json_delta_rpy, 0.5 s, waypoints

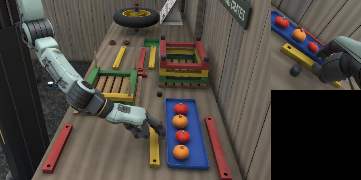R 641 -126 880, 28 12 -95, 88 36 31, 34, tips 26 70 138, 27 121 150, 6 125 150, -14 48 79. Base. Camera 909 -758 1483, -36 78 -52, 91 42 0

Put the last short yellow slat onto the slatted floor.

{"arm": {"position": {"x": 0.1, "y": 0.1, "z": -31.0}, "grip": 0.31, "thumb": {"thumb_x": -0.5, "thumb_y": 0.1, "thumb_z": 0.3}, "index": {"index_x": 0.0, "index_y": 4.5, "index_z": -1.0}, "middle": {"middle_x": 0.1, "middle_y": 0.1, "middle_z": -0.1}, "ring": {"ring_x": 0.0, "ring_y": 0.6, "ring_z": -0.3}}, "base": {"forward": -0.2, "left": 0.0, "turn_left": 0.0}}
